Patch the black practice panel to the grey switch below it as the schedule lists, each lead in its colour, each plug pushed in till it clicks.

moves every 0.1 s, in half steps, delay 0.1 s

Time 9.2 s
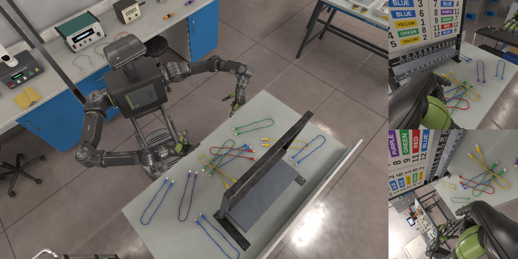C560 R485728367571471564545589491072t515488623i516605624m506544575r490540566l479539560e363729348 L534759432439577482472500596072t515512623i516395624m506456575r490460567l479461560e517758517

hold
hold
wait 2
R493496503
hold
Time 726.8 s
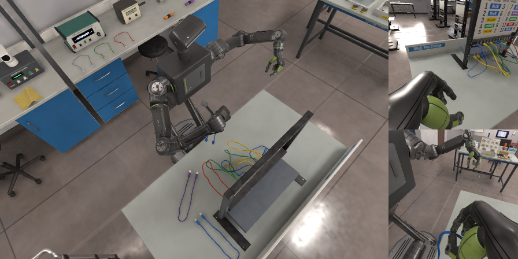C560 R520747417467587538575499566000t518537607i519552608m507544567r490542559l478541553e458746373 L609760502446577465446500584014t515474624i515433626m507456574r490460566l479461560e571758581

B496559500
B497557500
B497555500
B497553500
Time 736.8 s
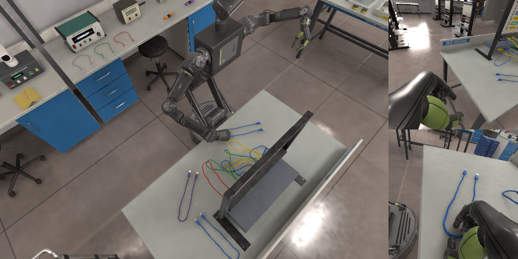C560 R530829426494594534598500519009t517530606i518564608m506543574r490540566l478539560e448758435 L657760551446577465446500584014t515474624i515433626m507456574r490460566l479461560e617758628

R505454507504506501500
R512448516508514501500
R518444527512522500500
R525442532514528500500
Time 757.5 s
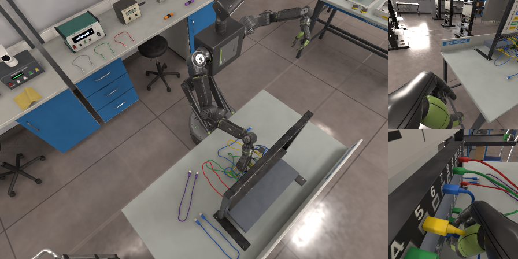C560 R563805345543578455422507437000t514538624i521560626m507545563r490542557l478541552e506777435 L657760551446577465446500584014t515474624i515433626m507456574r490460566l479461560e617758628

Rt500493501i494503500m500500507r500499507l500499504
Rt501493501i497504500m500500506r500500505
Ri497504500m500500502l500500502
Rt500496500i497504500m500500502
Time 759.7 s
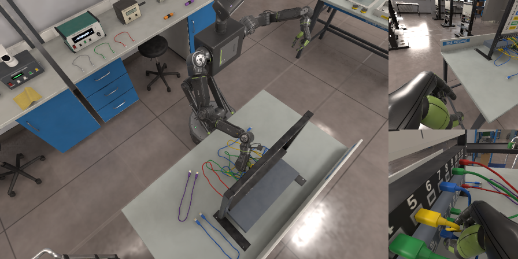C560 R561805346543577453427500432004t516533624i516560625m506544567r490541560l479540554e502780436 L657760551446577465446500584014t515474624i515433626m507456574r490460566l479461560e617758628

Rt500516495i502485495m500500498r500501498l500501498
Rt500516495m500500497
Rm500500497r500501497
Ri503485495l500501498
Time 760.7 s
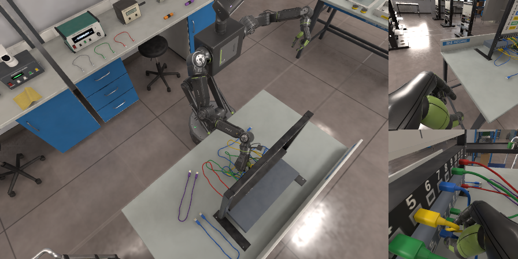C560 R561805346543577453427500432002t517535624i517558625m506545563r490543556l478542551e502780436 L657760551446577465446500584014t515474624i515433626m507456574r490460566l479461560e617758628

R508500499t503531485i505470484
R512500498t503532485
R514502498
R515502496
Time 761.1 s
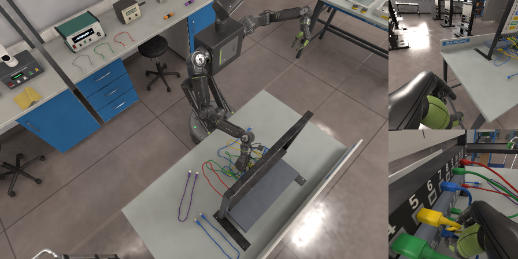C560 R562805345542577453426500433001t515536624i516558625m506545563r490543556l478542551e504779436 L657760551446577465446500584014t515474624i515433626m507456574r490460566l479461560e617758628

R515502494
R517502494
R517502494
hold
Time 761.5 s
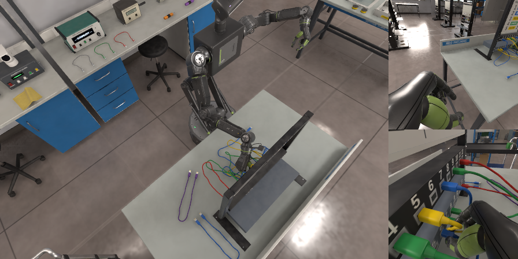C560 R562805345542577453426499433000t515537623i516559625m506545563r490543556l478542551e505779436 L657759552446577465446500584014t515474624i515433626m507456574r490460566l479461560e617758628

hold
R509502495
R503502496
R496502497
R494500499
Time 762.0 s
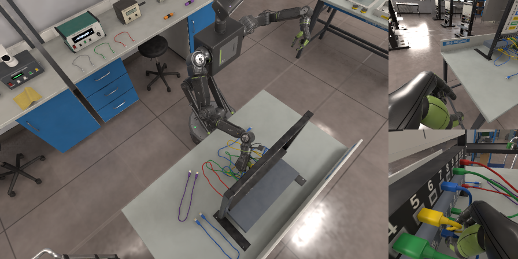C560 R562805346543577453426500432000t515537623i516559625m506545563r490543556l478542551e503780436 L657760552446577465446500584014t515474624i515433626m507456574r490460566l479461560e617758629

R494500499
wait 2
R498500498
Rt503530486i506469484
R498500498t502523491i504477490m500500502r500499502l501499501
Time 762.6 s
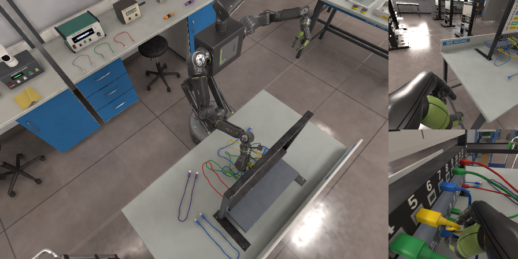C560 R562805345543577453427500432001t516536624i516558625m506545563r490543556l478542551e503780436 L657760551446577465446500584014t515474624i515433626m507456574r490460566l479461560e617758628

Rt500507497i501492497m500497505r500500504l501497503
Rt499496500i499503500m500499509r500498507l501498507
Rt499495500i499505500
R498500498t499495501i499505501m500501505l500500504
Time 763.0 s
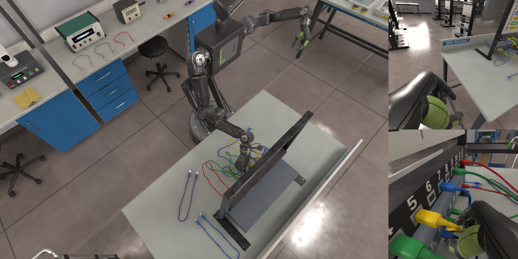C560 R562805345543577453427500432004t515532624i516560625m507543571r490541562l479539557e503780436 L657760551446577465446500584014t515474624i515433626m507456574r490460566l479461560e617758628

Ri498505501r500500502l500500502
Rt500499500i498505501m500500502r500500502
Ri498505501r500500502l500500501
Rt500501500i498505501
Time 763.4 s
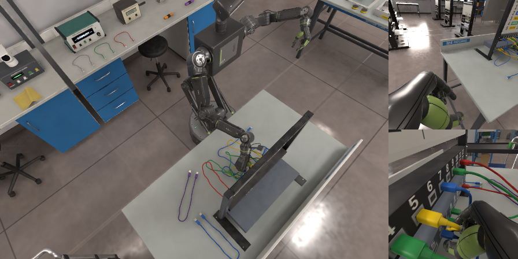C560 R562805345543577453427500432008t515530624i515561625m507544574r490541565l479539559e503780436 L657760551446577465446500584014t515474624i515433626m507456574r490460566l479461560e617758628

Ri499506501r500499501
hold
Ri498506501
R494496501
R489488504t500496500i498511501
R482476513i498511501
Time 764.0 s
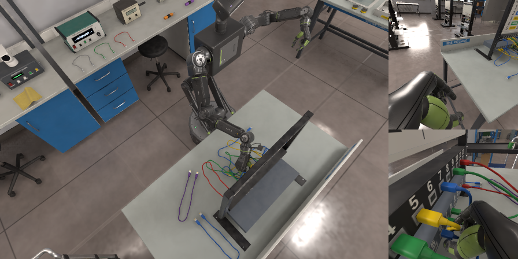C560 R561805346543577453427500432008t515530625i515563625m507544574r490540566l478539559e502780436 L657760551446577465446500584014t515474624i515433626m507456574r490460566l479461560e617758628

R474466524
R460458538i499507500
R448456551i500502500e436516507
R443460558500500498500i501496500e432514510
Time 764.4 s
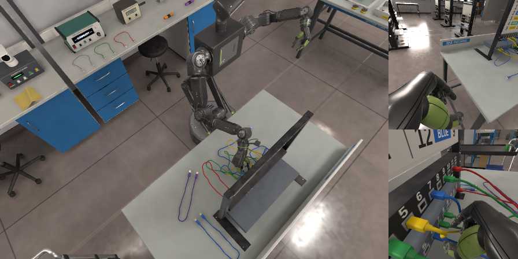C560 R555797352543577453427500432017t515526625i514574626m507544574r490540566l478539559e492783438 L657760551446577465446500584014t515474624i515433626m507456574r490460566l479461560e617758628

R445464556i501494500e437512513
R459472544i501494499e456508512
R473484528500500500500e473504506
R488492512
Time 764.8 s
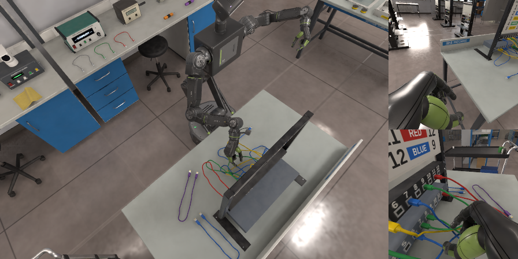C560 R545791363544577453427500432015t515526625i515568626m507544574r490540566l478539559e482785440 L657760551446577465446500584014t515474624i515433626m507456574r490460566l479461560e617758628

hold
hold
R499486506500496500500
R502472514500490500500
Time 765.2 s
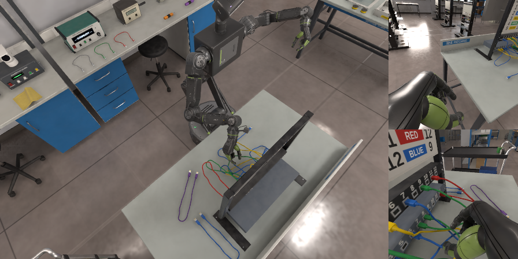C560 R545791364544577453427500432015t515526625i515568625m507544574r490540566l478539559e481785440 L657760551446577465446500584014t515474624i515433626m507456574r490460566l479461560e617758628

R504454525500482500500
R507446535500472500500
R510460542500466498500
R510482544500464498500
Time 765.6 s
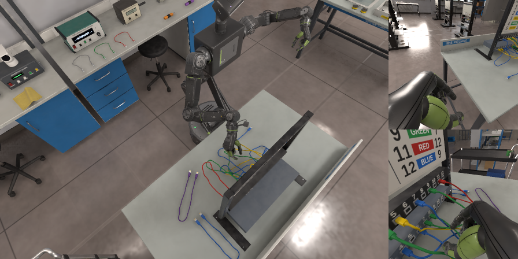C560 R546781370551577460439500421015t515526625i515568625m507544574r490540566l478539559e476783439 L657760551446577465446500584014t515474624i515433626m507456574r490460566l479461560e617758628

R511498546500464500500e456496508
R511506546500464500500
R513510546502464500500
R513508546500462500500
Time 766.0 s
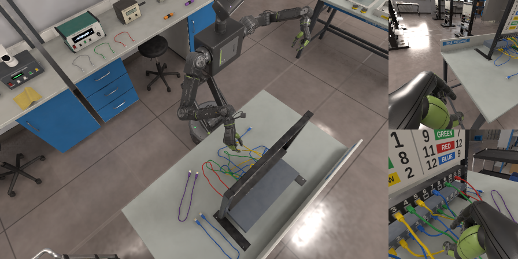C560 R550781381559577475462500408015t515526625i515568625m507544574r490540566l478539559e468783441 L657760551446577465446500584014t515474624i515433626m507456574r490460566l479461560e617758628

R513508548500462498500
R511510546500464498500
R513510546502464500500
R513510546502462500500
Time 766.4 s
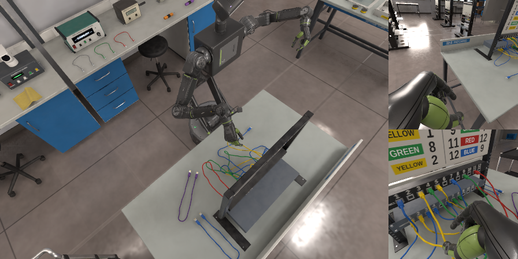C560 R553784392564577492488500401015t515526625i515568625m507544574r490540566l478539559e460782444 L657760551446577465446500584014t515474624i515433626m507456574r490460566l479461560e617758628

R515512547500462498500e467482505
R515512547500464498500
R513512546500464500500
R515514549500462500500
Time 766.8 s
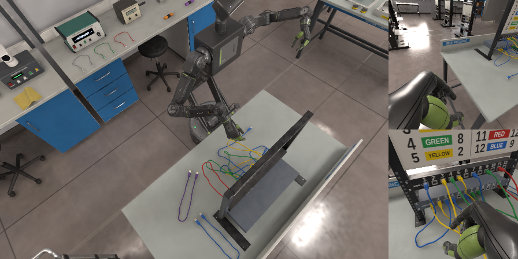C560 R557786403564577510516500401015t515526625i515568625m507544574r490540566l478539559e454778445 L657760551446577465446500584014t515474624i515433626m507456574r490460566l479461560e617758628

R517516551502462500500
R518520553502464500500
R518528553500464500500
R518534553500466498500
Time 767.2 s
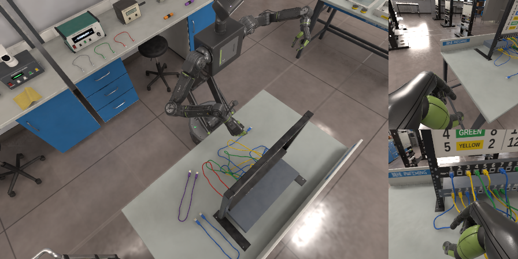C560 R561790415558577527542500409015t515526625i515568625m507544574r490540566l478539559e452777445 L657760551446577465446500584014t515474624i515433626m507456574r490460566l479461560e617758628

R515546549502472498500
R512558540500476500500
R509566532500480500500
R507572523500486500500
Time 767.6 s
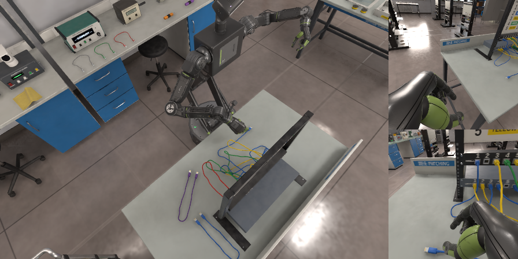C560 R564801425551577538560500420015t515526625i515568625m507544574r490540566l478539559e452779447 L657760551446577465446500584014t515474624i515433626m507456574r490460566l479461560e617758628

R505572519500490500500
R504566517500490500500
R502550512
R501530508500496500500
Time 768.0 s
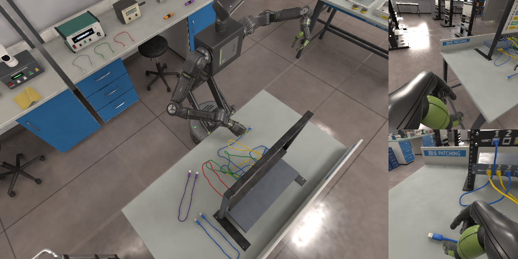C560 R566816429548577542566500425015t515526625i515568625m507544574r490540566l478539559e453783450 L657760551446577465446500584014t515474624i515433626m507456574r490460566l479461560e617758628

R499514504
hold
hold
hold
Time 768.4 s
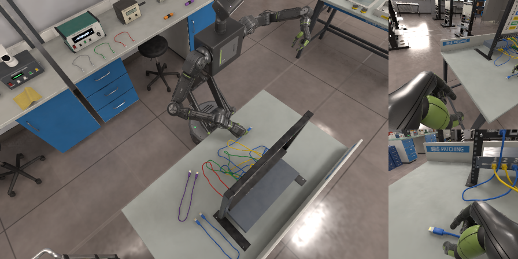C560 R566819430547577543567500426015t515526625i515568625m507544574r490540566l478539559e454784451 L657760551446577465446500584014t515474624i515433626m507456574r490460566l479461560e617758628

R510502503500498498500
R523508510500496498500
R538516514500494500500
R546522515500494500500
R532524513500496500500
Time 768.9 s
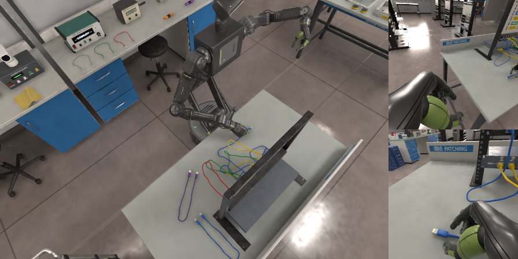C560 R572822432546577545570500428015t515526625i515568625m507544574r490540566l478539559e461788451 L657760551446577465446500584014t515474624i515433626m507456574r490460566l479461560e617758628

R513524506500498500500
R502518500
R500512500
R498508500
